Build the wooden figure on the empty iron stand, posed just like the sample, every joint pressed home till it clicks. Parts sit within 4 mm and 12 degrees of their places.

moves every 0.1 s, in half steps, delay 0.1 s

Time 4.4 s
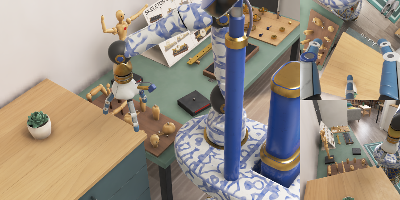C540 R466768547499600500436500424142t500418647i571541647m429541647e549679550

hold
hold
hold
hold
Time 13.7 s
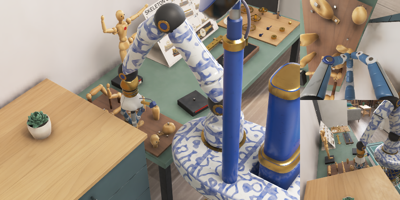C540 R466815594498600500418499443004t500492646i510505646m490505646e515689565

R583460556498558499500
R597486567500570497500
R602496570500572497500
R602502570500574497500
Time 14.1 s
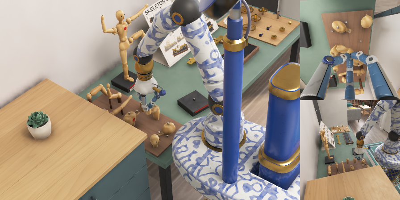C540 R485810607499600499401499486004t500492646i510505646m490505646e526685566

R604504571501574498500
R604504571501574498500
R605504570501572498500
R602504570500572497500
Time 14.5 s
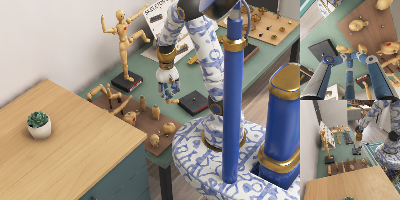C540 R503810620499600499405499532004t500492646i510505646m490505646e529684569

R601504569501572498500
R596510566501568498500
R584518557501560498500e472534561
R555532537501538498500
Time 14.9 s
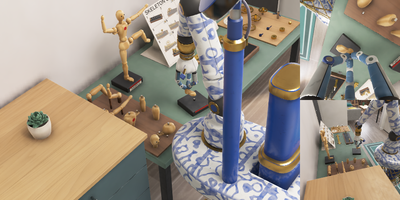C540 R524812635499600499433500574004t500492646i510505646m490505646e531686577

R524540515501516498500
R507532500
R502520497
hold
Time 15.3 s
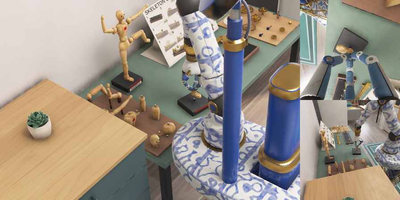C540 R528818638499600499442500582004t500492646i510505646m490505646e529691585

R501504498
hold
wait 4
R503502500503500502500
R504504498505500503500
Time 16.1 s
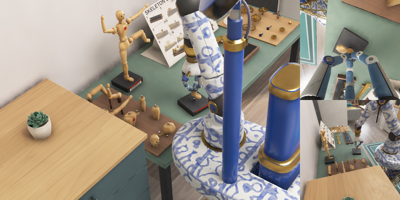C540 R528819638500600500442500581004t500492646i510505646m490505646e528691586

R506508499507500505500
R506510499507500507500
R506514499507500507500
R506518499507500505500
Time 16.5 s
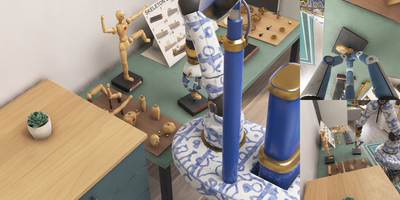C540 R529820638495600505442494581004t500492646i510505646m490505646e532690586

R504522498505498503500
R504522498
R504518498
R503516500
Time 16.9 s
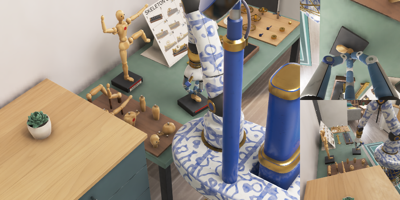C540 R529824638494600507441490581004t500492646i510505646m490505646e533692589

R501514498
R504512498
hold
hold
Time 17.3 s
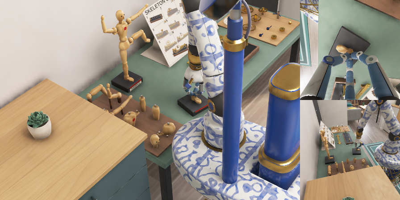C540 R529826639494600507442490581004t500492645i510505646m490505646e533692591

hold
hold
R501510498
R502518497
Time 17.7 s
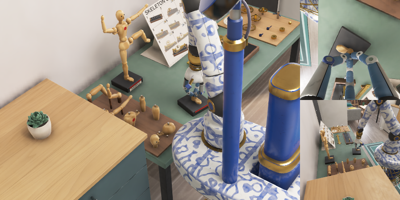C540 R529827639494600507441490581004t500492646i510505646m490505646e534693591

R502522497
R504520498
R501520498
R501518498
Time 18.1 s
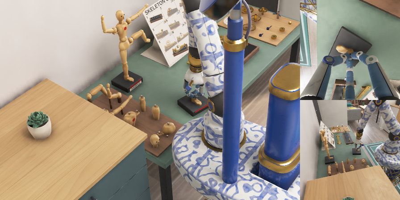C540 R529829638493599508442490581004t500492645i510506646m490506646e534694593

R501508498
R501498498
R501496498
R501498498500502500500
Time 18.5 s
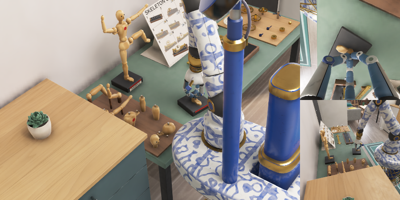C540 R529829638494600507442490581004t500492645i510505646m490505646e534694593

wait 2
Rt500506497i492496495m510495495
R503502500t500502499i497499499m503498499
Rt500499500i501500500m499500500
Rt500499500i501501500m498501500
Rt500498500i502502500m498502500
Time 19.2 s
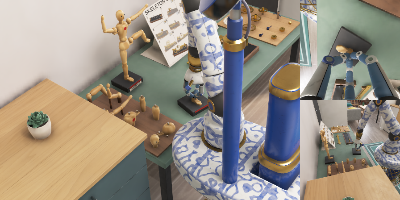C540 R529828639494600507442491581006t500491646i510505646m489505646e533694593

Rt500498500i502502500m498502500
Rt500494500i504503500m496503500
Rt500494500m497502500
Rm498502500
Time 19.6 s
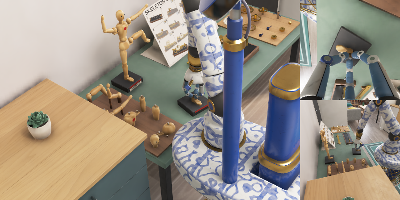C540 R529828639494600507442491581015t500485646i514507646m486507646e533694593

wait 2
R502504497t500499500
hold
R504504498
hold
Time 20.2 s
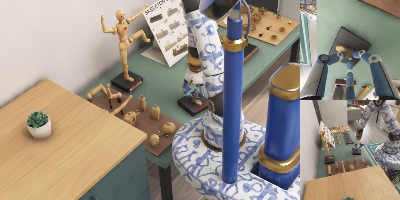C540 R529829639494600507442491581018t500483646i515508646m485508646e533694593

R504502498
R502492497t500494500i506504500m495503500
R502476497t500491500i508505500m493505500
R481464496500492500500m493504500
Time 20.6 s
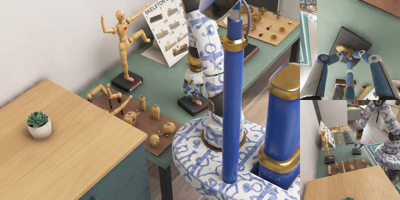C540 R529827638494600507442490581024t500480646i517510646m483510646e533692591

R441460493500480497500
R405462492496472495500
R387466491496466495500
R379470490496462495500
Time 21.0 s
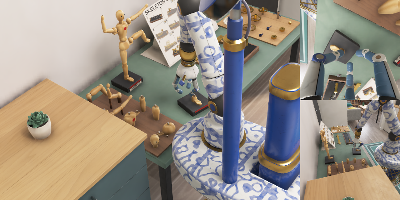C540 R518820637495600506433492574036t500474646i522513646m478513646e528690584

R378470489498462496500
R376470488498462496500
R378470489497464498500e430534499
R392486490497468498500
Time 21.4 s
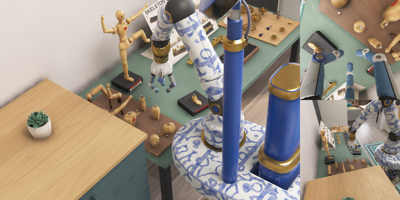C540 R492813635498600503415497553036t500474646i523513646m477513646e519691578

R415512491497474498500
R450528494497484500500
R480530498
R498520499500498503500
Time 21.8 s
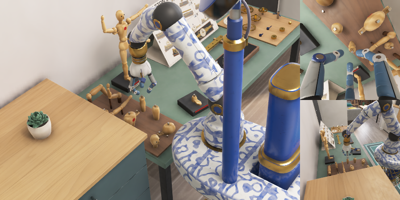C540 R473814633500600500407500536036t500474646i523513646m477513646e509696578

hold
hold
hold
hold
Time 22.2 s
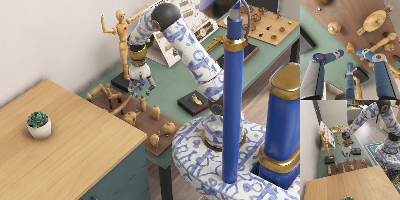C540 R473816634499600500406499535036t500474646i523513646m477513646e508697579

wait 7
R500510497
R498522496501500498500
R500538497
R502546497
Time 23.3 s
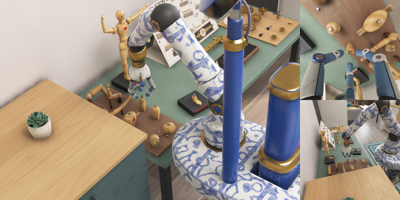C540 R472819633500600500406500535036t500474646i523513646m477513646e506700580

R504544498
R502532497
R501516498
hold
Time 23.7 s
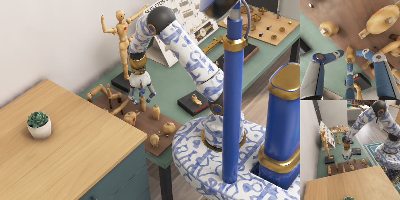C540 R472827633500600500406500535036t500474646i523513646m477513646e504703583

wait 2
Rt500505500i495498500m504498500
Rt500510500i491495500m509495500
Rt500511500i490495500m510495500
Rt500503499i495497498m506497498
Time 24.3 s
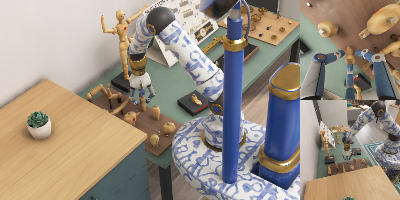C540 R472827633500600500406500535029t500478646i519511647m480511647e504703583

Rt500509496i488493494m512493494
Rt500514492i481489488m518489488
R504496498t500515493i481489489m518490489
R504486498t500509496i488493493m512494494
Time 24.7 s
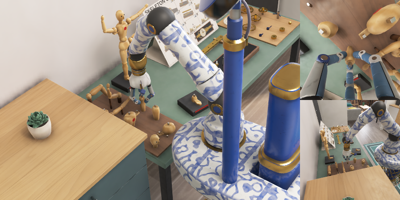C540 R472827633500600500406500535017t500483645i514508646m486508645e504703583

R511474498
R527466500500504500500
R557464506500508500500
R589464509500510500500
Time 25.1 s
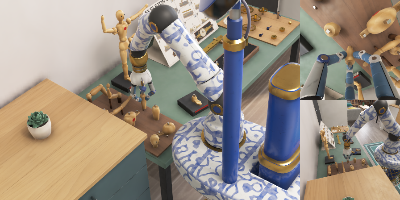C540 R474822633500600500407499536017t500483645i514508646m486508645e507700581

R613466509500512500500
R621466510500514500500
R621468510500514500500t500511495i486491492m514493493
R620468511498514499500t500512494i484490491m516491491
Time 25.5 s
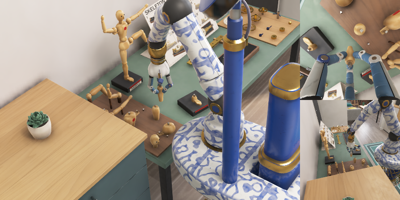C540 R498814636499600501411499545017t500483645i514508646m486508645e522690580

R620468511498514499500t500514493i482489489m517490490
R617468512498514499500
R597476508498512499500m517491490
R565492505498508499500
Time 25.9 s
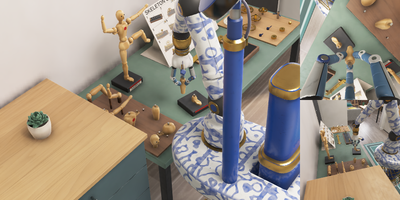C540 R522807638498600500416499554016t500483645i514508646m486507645e534686578

R535506503
R516512502501502498500t500509496i488492494m511494494
R506510499
R501506498
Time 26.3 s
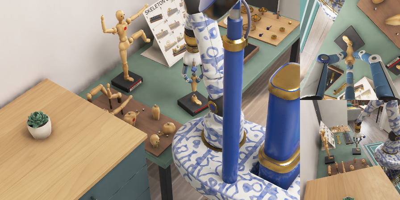C540 R529808639499600500417499556017t500483646i515508646m486508645e534686579

hold
hold
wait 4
R504506498
R502514497
